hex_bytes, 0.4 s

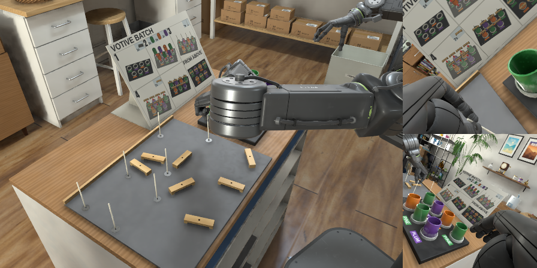R 479 475 1149, -34 90 -28, -94 -34 5, 81, tips 13 -10 103, 18 89 104, 3 90 105, -11 90 102, -24 88 86. L 23 568 797, -1 100 0, 84 0 -54, 0, tips 12 -33 104, 13 -47 105, 5 -36 61, -8 -34 54, -18 -33 49. Base. Camera 662, 0 62 79, 100 -1 0

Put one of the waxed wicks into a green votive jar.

8008008008008008000008008008008008008008008008008008008008008008008467F861C800800800FFE800800800800800800800800800800800800800800800800800800
